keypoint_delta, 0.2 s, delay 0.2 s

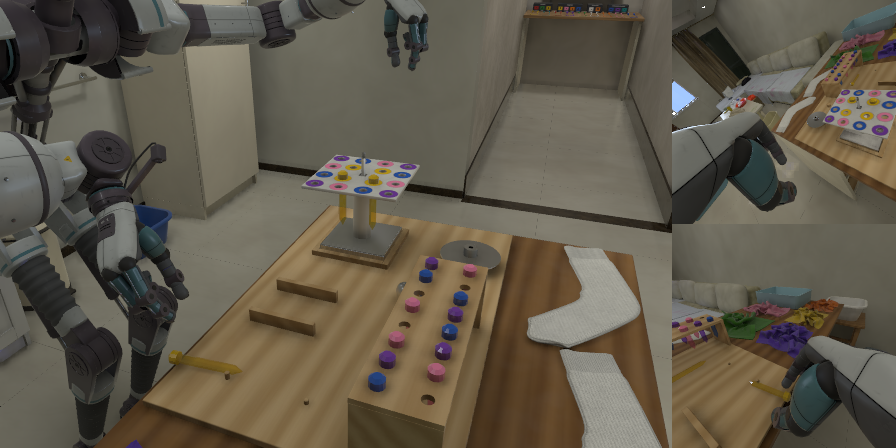R -257 472 668, 53 84 -4, -10 1 -100, 20, tips 21 29 153, 22 86 155, 9 55 93. L 161 225 1294, 1 100 0, -63 1 78, 17, tips 22 -32 153, 23 -85 155, 9 -54 93. Base. Camera 571, 0 45 89, 100 1 0

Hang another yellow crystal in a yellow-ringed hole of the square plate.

R478517477492507475482506486t500501500i500500500m500500500 L500500500503501496497501503t500500500i500500500m500500500 B500500500
